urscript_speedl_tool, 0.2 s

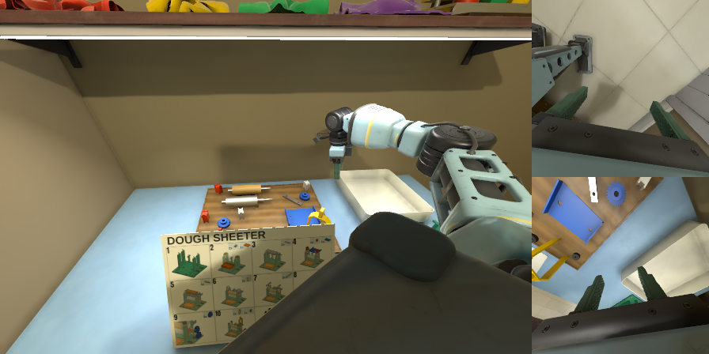R 290 402 584, 19 98 -10, 45 0 89, 60. L -254 1024 -289, 1 100 -1, -83 0 -55, 110. Base. Camera 1441, 0 59 81, 100 0 0

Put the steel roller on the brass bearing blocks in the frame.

speedl(in_tool([0.000, 0.000, 0.000, 0.00, 0.00, 0.00]), a=5) # right
rq_move(117) # right
speedl(in_tool([0.000, 0.000, 0.000, 0.00, 0.00, 0.00]), a=5) # left
rq_move(0) # left
set_base([0.006, 0.013, 0.62])
